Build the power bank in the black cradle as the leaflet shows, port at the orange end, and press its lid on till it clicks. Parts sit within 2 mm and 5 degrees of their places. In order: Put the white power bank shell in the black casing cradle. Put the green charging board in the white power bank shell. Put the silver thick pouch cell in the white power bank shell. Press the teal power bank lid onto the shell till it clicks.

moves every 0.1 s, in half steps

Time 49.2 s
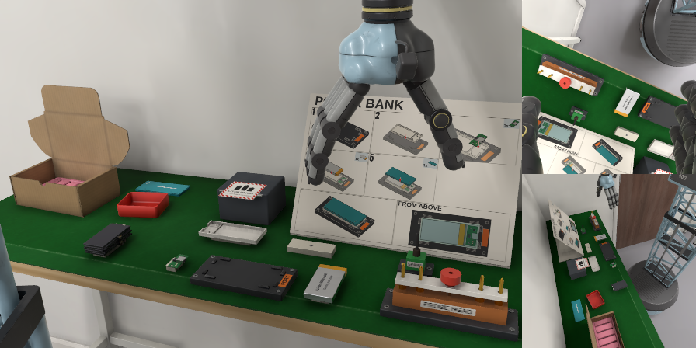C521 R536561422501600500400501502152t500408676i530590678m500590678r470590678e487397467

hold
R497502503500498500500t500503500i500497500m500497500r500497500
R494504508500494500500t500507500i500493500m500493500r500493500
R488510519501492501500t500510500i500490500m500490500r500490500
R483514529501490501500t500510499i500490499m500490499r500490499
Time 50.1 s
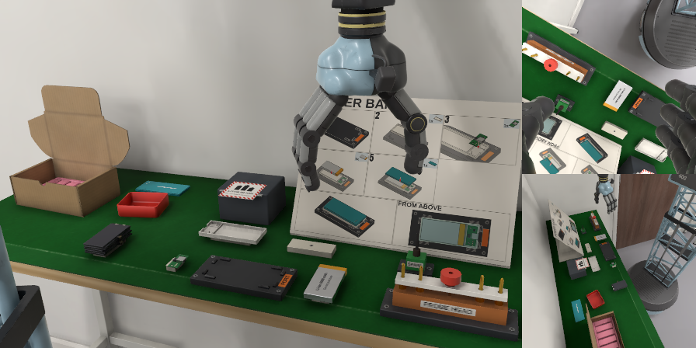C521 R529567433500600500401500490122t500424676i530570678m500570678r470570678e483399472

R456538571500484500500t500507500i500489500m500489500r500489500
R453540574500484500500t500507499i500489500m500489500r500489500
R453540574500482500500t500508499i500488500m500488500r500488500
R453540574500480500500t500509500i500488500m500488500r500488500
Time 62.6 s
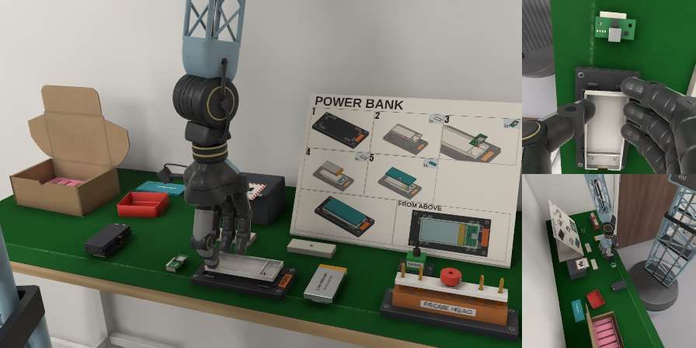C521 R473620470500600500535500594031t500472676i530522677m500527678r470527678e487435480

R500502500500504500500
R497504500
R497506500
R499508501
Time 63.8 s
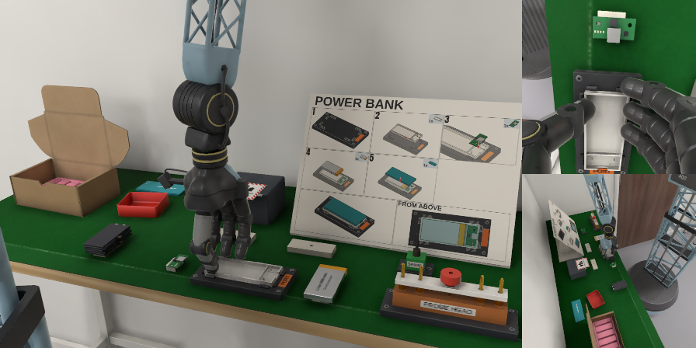C521 R473622470500600500537500593031t500472676i530522677m500527678r470526678e487438480

hold
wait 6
Rt500506498i500501500m500496499
Rt500502499i500504500m500499499r500499500
Rt500497500i500507501m500502500r500502500
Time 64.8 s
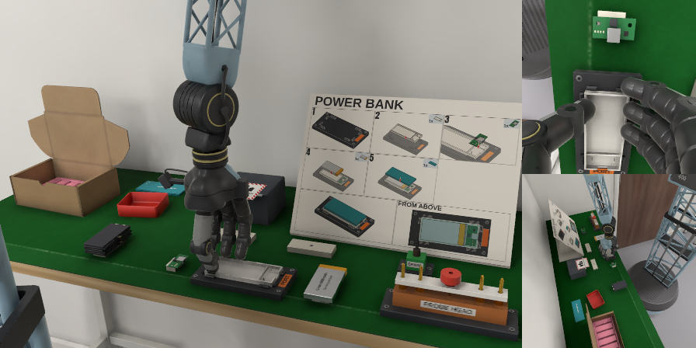C521 R473622470500600500537500593031t500472676i530523677m500527678r470526678e487438480

Rt500496500i500507501m500503500r500503500
Rt500495500m500503500r500504500
Rt500497500
Rr500501500
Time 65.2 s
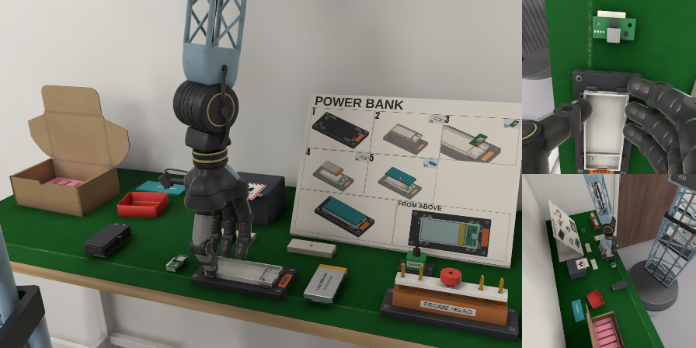C521 R473622470500600500537500593038t500468676i530529678m500529678r470530678e487438480

R500498500
R499490499
R499476499
R494462503
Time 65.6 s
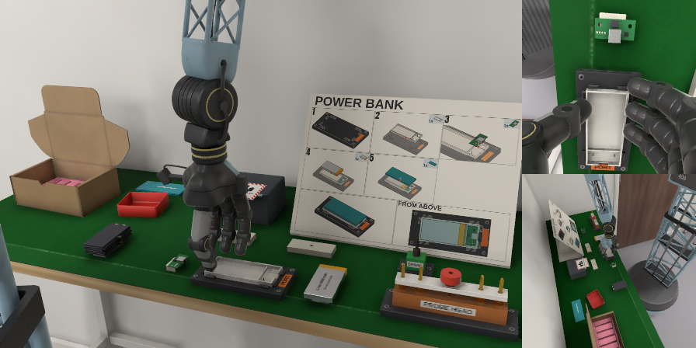C521 R473619470500600500537500593038t500468676i530529678m500530678r470530678e487436480

R484454509
R477458510
R477474510
R483488508
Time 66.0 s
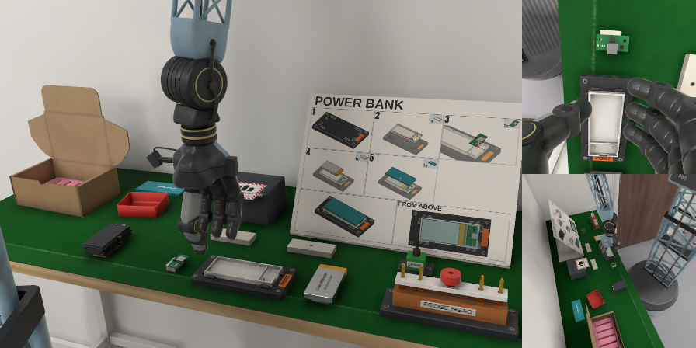C521 R469612472500600500537500593038t500468676i530529678m500530678r470530678e483428482

hold
hold
hold
Rt500497501i500506501m500503501r500505502
Rt500483506i500520504m500518505r500523504
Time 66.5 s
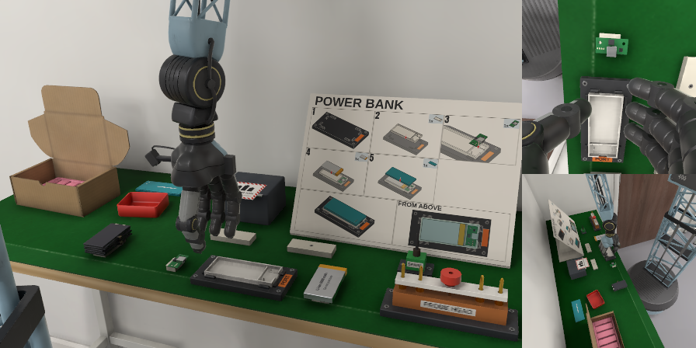C521 R468612472500600500537500593041t500467676i530532679m500531679r470533679e482428483

Rt500461506i500558500m500538505r500557500
Rt500446500i500574489m500547501r500573488
Rt500457496i500566480m500544495r500564480
Ri500542478r500542478
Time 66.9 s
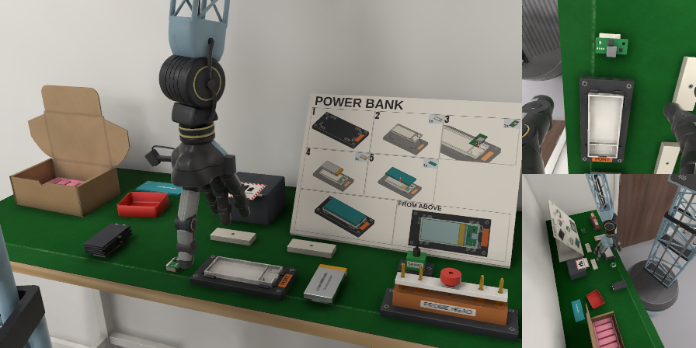C521 R468612472500600500537500593142t500417679i530609669m500583681r470609669e482428483

Rt500485495r500519487
Ri500511491r500511491
Rt500495498
R499500501t500502499m500497500
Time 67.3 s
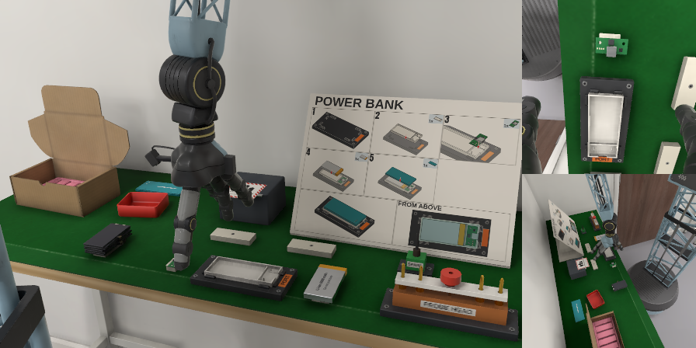C521 R468612472500600500537500593152t500408676i530624658m500590678r470624657e482428483

R496502501t500507500m500493500
R491502502t500510500m500490500
R488502505t500510500m500490500
R485502508t500510500m500490500
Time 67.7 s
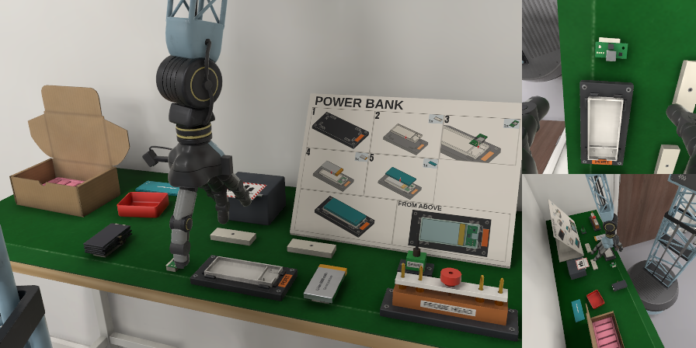C521 R467612473500600500537500593136t500419676i530624657m500578678r470624657e482428483

R483504508t500508500m500489500
R480506507t500507500m500489500
R478506509t500506500m500489500
R478506509500502500500t500506500m500489500
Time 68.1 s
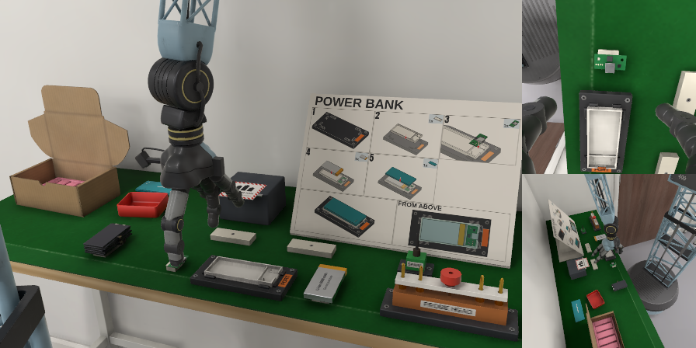C521 R463613475500600500537500593114t500427677i530624657m500565678r470624657e479430486

R478506509t500507500m500489500
R480506507t500508499m500489499
R483508508t500508499m500489499
R485508508t500509499m500489498
